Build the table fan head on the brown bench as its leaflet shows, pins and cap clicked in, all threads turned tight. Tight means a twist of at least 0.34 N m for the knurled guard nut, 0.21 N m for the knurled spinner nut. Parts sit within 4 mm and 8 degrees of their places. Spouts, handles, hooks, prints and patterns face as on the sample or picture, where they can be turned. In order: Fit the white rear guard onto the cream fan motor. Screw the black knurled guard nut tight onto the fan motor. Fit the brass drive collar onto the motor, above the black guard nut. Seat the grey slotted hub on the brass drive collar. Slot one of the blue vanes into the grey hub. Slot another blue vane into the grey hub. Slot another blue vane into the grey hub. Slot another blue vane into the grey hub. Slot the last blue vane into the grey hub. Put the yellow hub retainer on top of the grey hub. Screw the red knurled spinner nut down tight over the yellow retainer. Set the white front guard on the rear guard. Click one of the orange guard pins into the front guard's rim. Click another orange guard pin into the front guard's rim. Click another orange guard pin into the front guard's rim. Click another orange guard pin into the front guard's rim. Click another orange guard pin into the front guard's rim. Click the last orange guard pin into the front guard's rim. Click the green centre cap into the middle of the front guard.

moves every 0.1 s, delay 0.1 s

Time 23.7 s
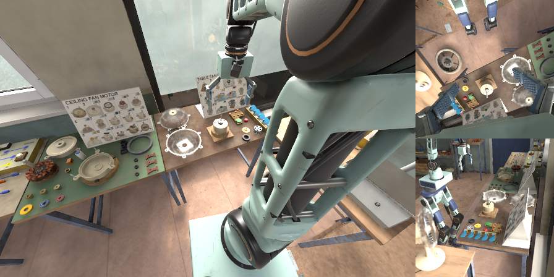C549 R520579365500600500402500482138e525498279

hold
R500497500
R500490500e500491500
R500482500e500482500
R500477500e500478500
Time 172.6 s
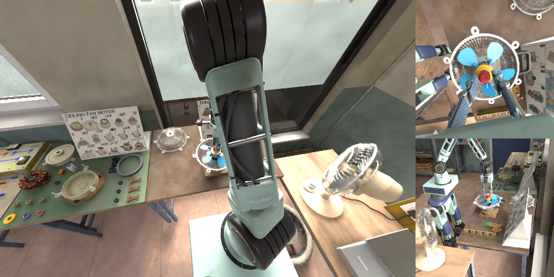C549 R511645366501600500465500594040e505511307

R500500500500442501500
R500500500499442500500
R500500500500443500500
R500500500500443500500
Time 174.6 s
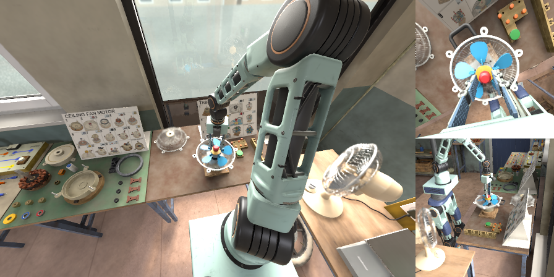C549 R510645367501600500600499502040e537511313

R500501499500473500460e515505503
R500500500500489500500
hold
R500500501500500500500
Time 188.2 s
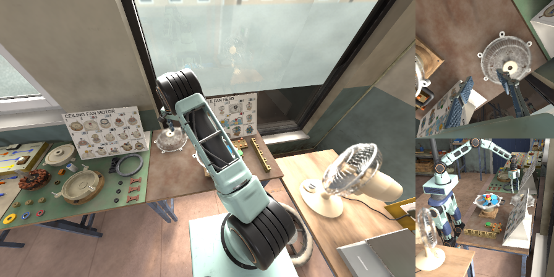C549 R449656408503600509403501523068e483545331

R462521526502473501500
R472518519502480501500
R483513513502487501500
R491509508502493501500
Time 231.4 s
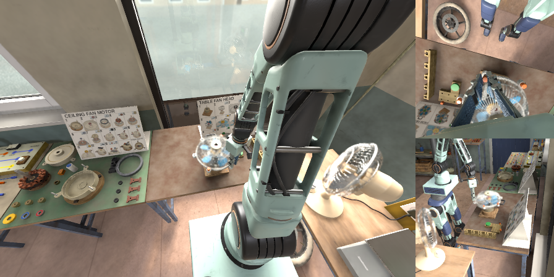C549 R531648342500600500424500434014e527503297

R500504500
hold
hold
hold
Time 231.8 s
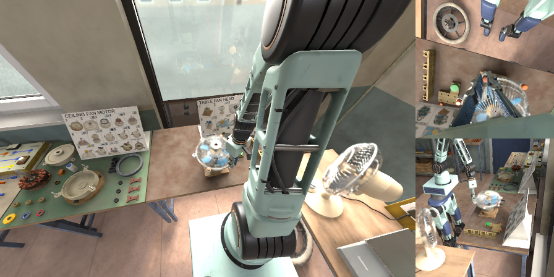C549 R531649342500600500424500435014e527504298

hold
R500506500
R500510500
R500512500
R500514500
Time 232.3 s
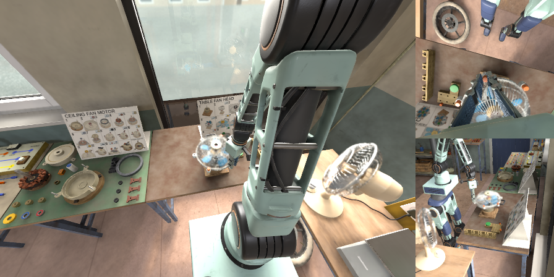C549 R531651342500600500424500435014e528504300

R500513500
R500514500
R500515500
R500515500499500499500
hold
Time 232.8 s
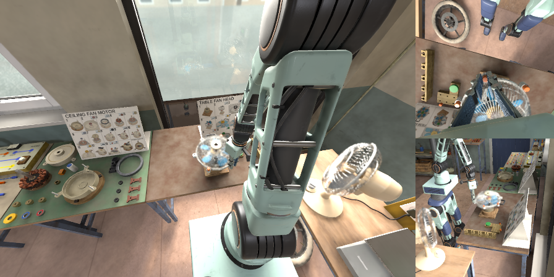C548 R531651343499600501424500434014e528505302

hold
R500508500
R500501500499500499511
R500500500
hold
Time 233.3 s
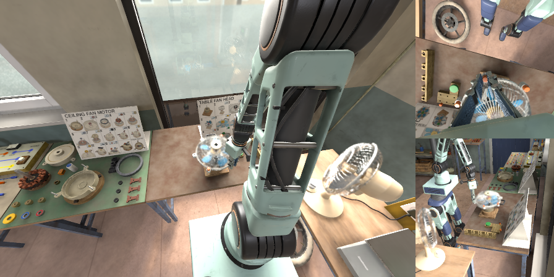C549 R531651342500600500424500434015e528504300

hold
R500498500
R500488501
R501477505500501500503
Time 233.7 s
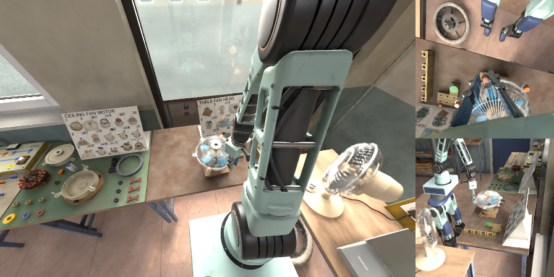C549 R531651342500600500425500434025e527504300

R503466516500504500500
R505463530500507500500
R507473545500510500500
R509487557500513500500
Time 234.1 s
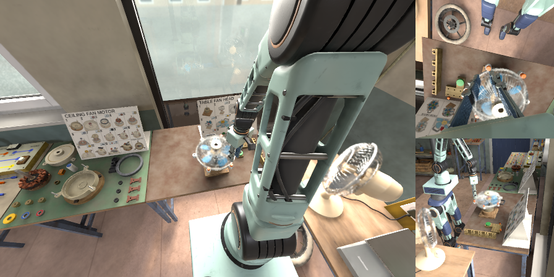C549 R532638349500600500421500439028e528501292

R511499563499514500500
R511505563500514500500e495523549
R511508563501514500500
R509511562501514500500
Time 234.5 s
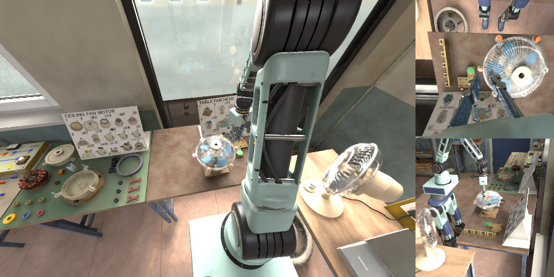C549 R537635375500600499410499456028e526509310

R509519558501514499500
R508528551502512499500
R507536539502509500500
R505542528501506500500
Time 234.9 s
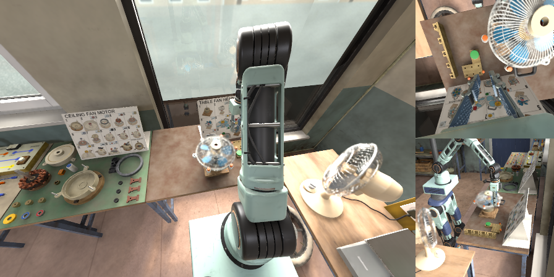C549 R540643400500600499403500475028e526524330

R503545517501504500500
R501545508
R501544503
R500541501502500500500
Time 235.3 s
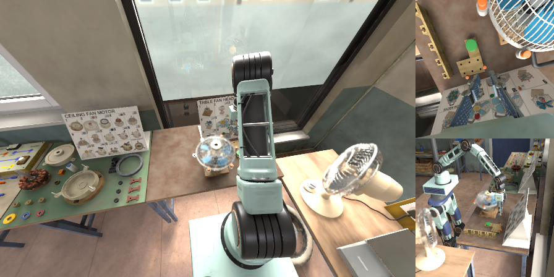C549 R542662409500600498402500482028e527539341

R500531499
R500521499
R500512500
R500507500
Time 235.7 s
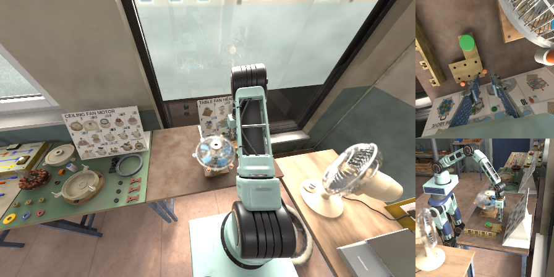C549 R542676409500600500402500482028e528547346

hold
hold
R500500500
hold
hold
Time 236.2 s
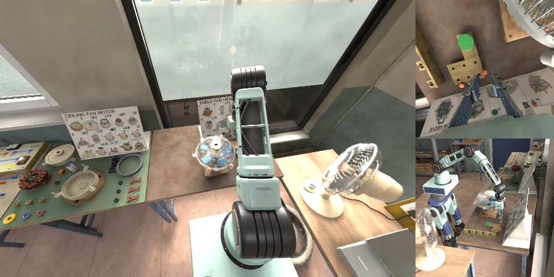C549 R542678409500600500402500482028e528548347

R500507500
R500512500
R500513499
R500509500
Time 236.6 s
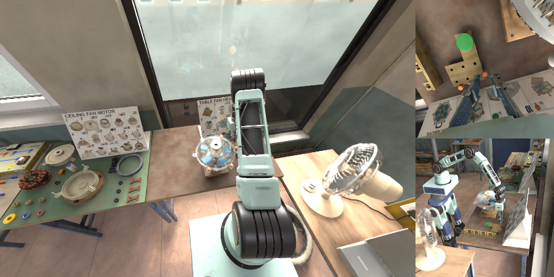C549 R542681409500600500402500482028e529550347

R499507500
R499505500
R500502500
hold
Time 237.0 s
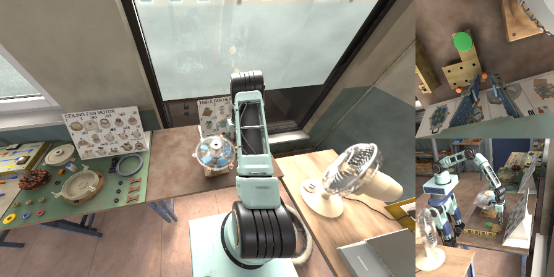C549 R542684409500600500402500482028e529552348

R500500500500500500472
hold
hold
hold
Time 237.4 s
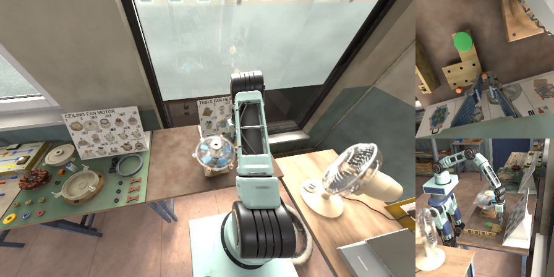C549 R542684409500600500402500482015e529552348

hold
hold
hold
hold
R500490500
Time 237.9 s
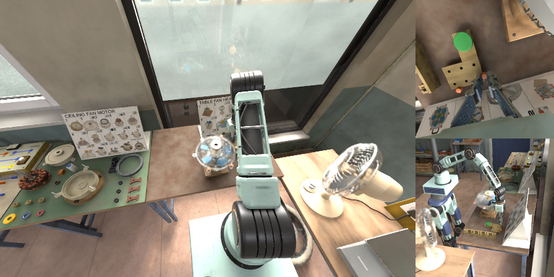C549 R542684409500600500402500482014e529552348

R500478500
R500467500
R499459500
R494449498499498500500
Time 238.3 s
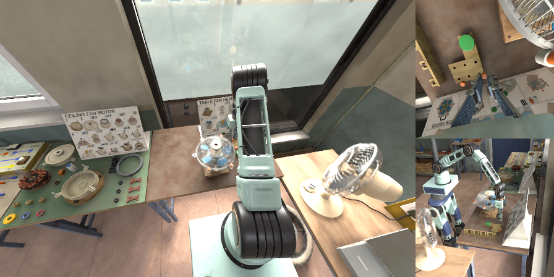C549 R542673409500600501402500482014e528546346

R488442496499496500500
R477444491499494500500e484466475
R467451487499491500500e481469473
R456460484499487500500
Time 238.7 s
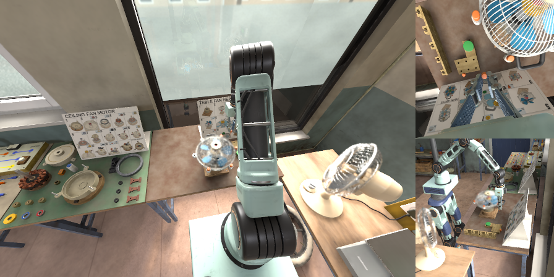C549 R534649406500600501403500474014e524532336

R450468482499485500500
R445475480500484500500
R444481479500484500500
R447489481499484500500
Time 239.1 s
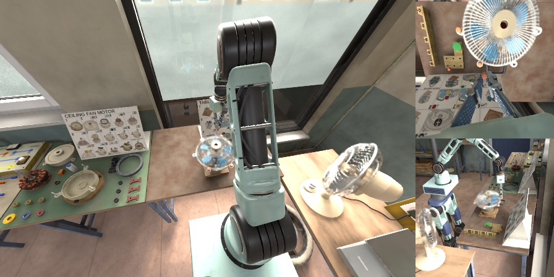C549 R512636397500600501412501453014e517520324

R452499483499486500500
R461512486499489501500
R473522490500492501500
R486524495500495501500
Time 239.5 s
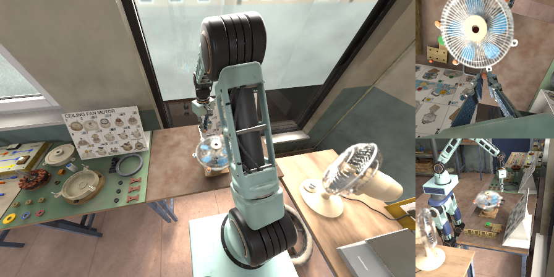C549 R493637390500600500423500437014e510518320

R494520498
R499513499
R500507500
R500503500
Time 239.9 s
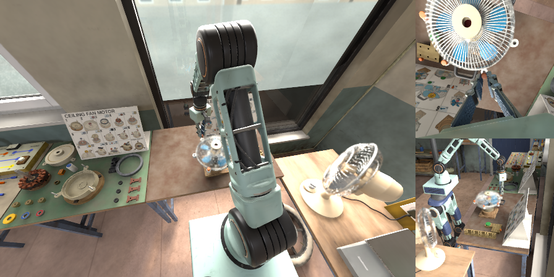C549 R490645389500600500425500434014e508521322

R500501500
hold
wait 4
R500504501
R500508501
